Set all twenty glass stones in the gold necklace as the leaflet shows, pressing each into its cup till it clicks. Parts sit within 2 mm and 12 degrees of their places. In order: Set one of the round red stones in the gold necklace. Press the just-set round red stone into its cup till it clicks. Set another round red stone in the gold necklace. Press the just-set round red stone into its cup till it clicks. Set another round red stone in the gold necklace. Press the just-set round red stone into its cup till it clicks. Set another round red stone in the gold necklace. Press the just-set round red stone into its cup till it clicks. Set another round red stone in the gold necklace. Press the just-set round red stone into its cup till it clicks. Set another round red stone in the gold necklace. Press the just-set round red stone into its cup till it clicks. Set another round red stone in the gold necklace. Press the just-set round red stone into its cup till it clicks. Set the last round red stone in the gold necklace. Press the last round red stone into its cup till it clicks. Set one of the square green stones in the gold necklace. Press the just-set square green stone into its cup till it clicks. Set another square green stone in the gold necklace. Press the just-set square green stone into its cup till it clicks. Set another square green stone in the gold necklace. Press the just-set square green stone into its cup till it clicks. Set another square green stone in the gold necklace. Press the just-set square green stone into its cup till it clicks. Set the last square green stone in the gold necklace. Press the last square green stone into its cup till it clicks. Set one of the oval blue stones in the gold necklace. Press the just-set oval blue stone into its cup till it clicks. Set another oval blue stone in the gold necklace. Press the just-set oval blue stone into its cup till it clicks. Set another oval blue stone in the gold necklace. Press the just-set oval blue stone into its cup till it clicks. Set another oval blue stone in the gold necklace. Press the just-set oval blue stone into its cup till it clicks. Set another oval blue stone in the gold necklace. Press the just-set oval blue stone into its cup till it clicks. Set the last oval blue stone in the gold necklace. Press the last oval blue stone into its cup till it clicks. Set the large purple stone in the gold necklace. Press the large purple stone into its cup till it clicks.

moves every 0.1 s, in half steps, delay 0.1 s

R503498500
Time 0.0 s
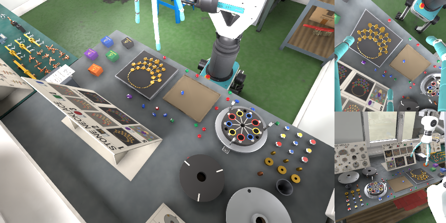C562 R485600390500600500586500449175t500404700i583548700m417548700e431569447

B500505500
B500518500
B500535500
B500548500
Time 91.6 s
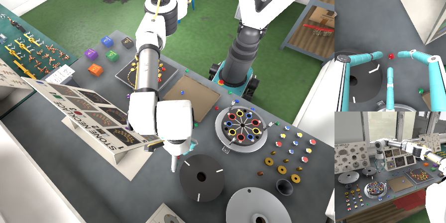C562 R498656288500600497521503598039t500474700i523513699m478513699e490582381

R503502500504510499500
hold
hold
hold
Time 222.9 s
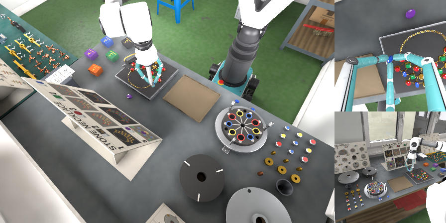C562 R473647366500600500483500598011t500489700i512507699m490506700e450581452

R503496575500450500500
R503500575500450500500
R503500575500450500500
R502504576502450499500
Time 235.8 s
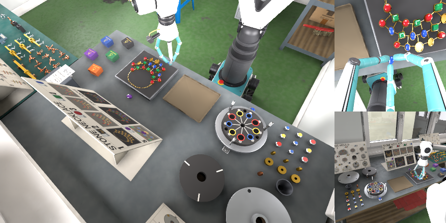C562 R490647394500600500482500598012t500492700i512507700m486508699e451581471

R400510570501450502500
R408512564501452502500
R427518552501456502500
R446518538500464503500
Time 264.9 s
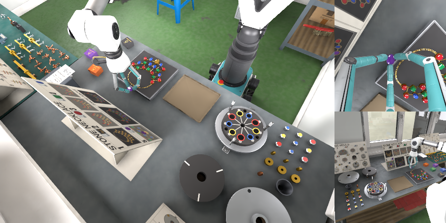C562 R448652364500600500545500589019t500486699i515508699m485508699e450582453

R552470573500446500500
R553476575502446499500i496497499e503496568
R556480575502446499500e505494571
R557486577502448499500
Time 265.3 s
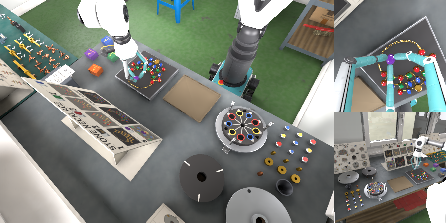C562 R455648375500600499518501598019t500486699i515508699m485508699e450581463

R557490577502448499500
R556494578502448499500
R556496578502448499500
R556500578502448499500
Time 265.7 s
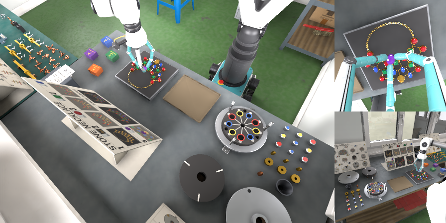C562 R463647388500600500489500599019t500486699i515508699m485508699e451581474

R557504577500446500500
R554510572500448500500
R550516567500450500500
R538520551502456499500
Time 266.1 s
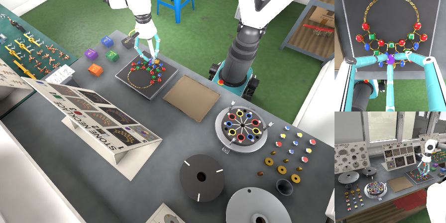C562 R472648399500600499462500592019t500486699i515508699m485508699e453582485

R527522537502462499500
R517516520502474499500
R510508510
hold
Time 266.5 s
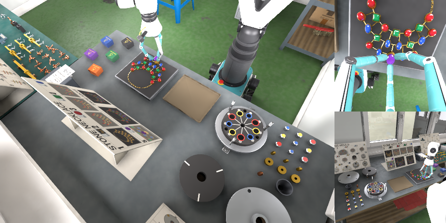C562 R476651405500600500444500583019t500486699i515508699m485508699e455583491

hold
hold
R501508502500506500500
R501518502500510500500
R501524502500512500500
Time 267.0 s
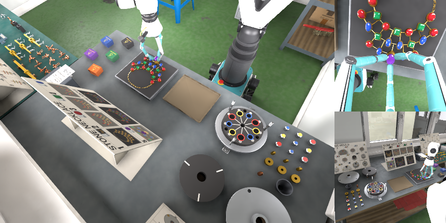C562 R476652406500600500444500583019t500486699i515508699m485508699e455583492

R503520500
R503514500
R503506500
hold
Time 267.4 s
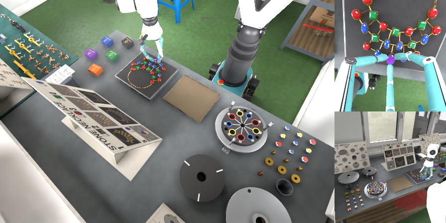C562 R476656406500600500448500585019t500486699i515508699m485508699e456584492

hold
hold
Rt500502500i498499499m502498499
Rt500499500i500500501m500500501
Ri501500500m499501500
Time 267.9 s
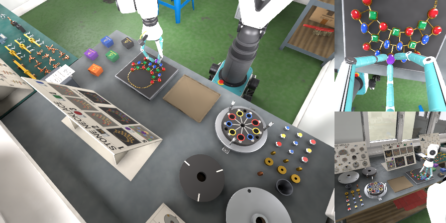C562 R476656406500600500448500585020t500486700i515508699m485508699e456584492

Rt500498500i501501500m499501500
Rt500498500i502501500m498501500
Ri502501500m498501500
Rt500497500i501500500m499500500
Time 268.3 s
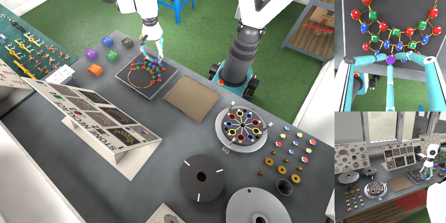C562 R476656406500600500448500585025t500483699i517510700m483510700e456584492

hold
R502490499i499500500
R502478499
R500472497
hold
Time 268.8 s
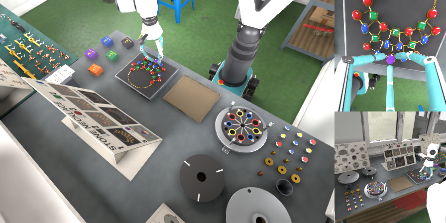C562 R476654405500600500448500585026t500481700i517510700m483510700e456584492

R500486500
hold
R503496500
hold
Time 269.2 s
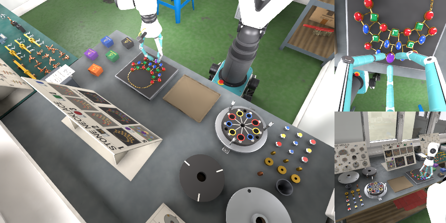C562 R475652405500600500448500585026t500481700i517510700m483510700e455583492

hold
Rt500505500i496497500m505497500
hold
R503498500t500505500i495497500m505497500
R503500500t500505500i495498500m505497500
Rt500505500i495498500m505498500
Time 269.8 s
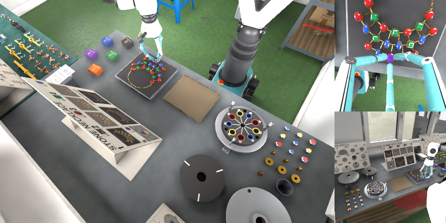C562 R475653405500600500448500585016t500486700i513507700m488507700e455583492

Rt500505500i495498500m505497500
R503500500t500505500i496497500m505497500
R503500500t500505500i496497500m505497500
R503506500t500505500i496497500m504498500
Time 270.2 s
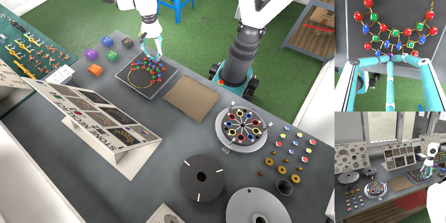C562 R475653405500600500448500585002t500492700i506504700m494503700e455584492

R503510500t500508497i490494496m511494495
R503510500t500506498i493496497m508495497
hold
R503508500
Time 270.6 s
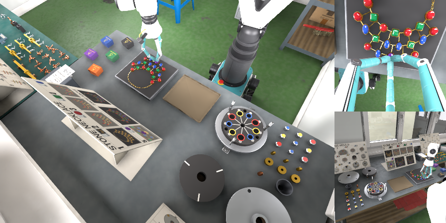C562 R475654405500600500448500585000t500495700i506503700m496503700e455584492

hold
hold
R503492500t500500499i497498499m502499499
R504474502t500481501i514508501m485509501
R506444505t500465501i532519501m466520501
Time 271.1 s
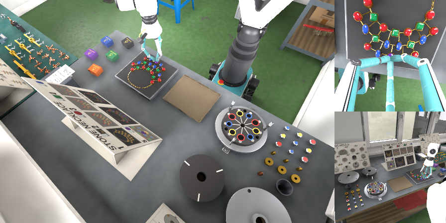C562 R475654405500600500448500585000t500493700i506503700m495503700e455584492

R510416513t500460500i537522500m462522500
R517398527t500474499
R525390537
R529390546
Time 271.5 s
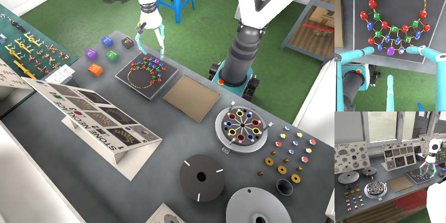C562 R477642408500600500448500585088t500450700i544525700m457526700e456582493

R529396543
R523414535
R518432524
R511456514
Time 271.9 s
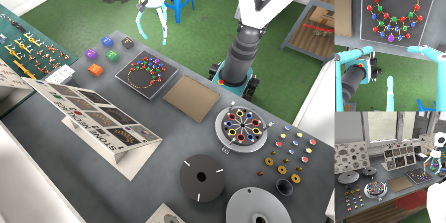C562 R480626414500600499448501585091t500448700i545526700m455526700e457580495

hold
hold
hold
hold
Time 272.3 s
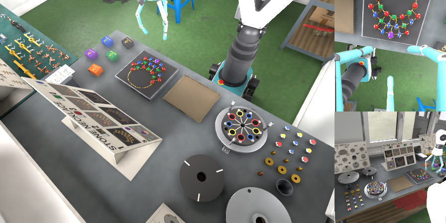C562 R481622415500600500448500585091t500448700i545526700m455526700e457580495

hold
hold
hold
hold
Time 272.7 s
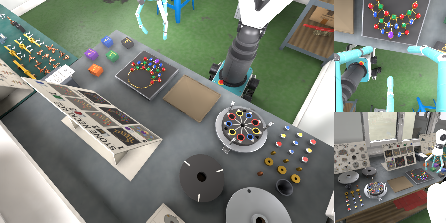C562 R481622415500600500448500585091t500448700i545526700m455526700e457580495

hold
hold
hold
hold
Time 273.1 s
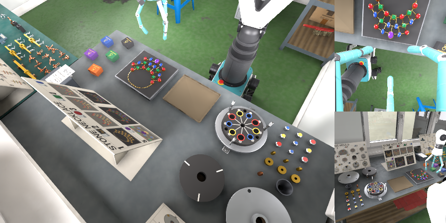C562 R481622415500600500448500585091t500448700i545526700m455526700e457580495

done
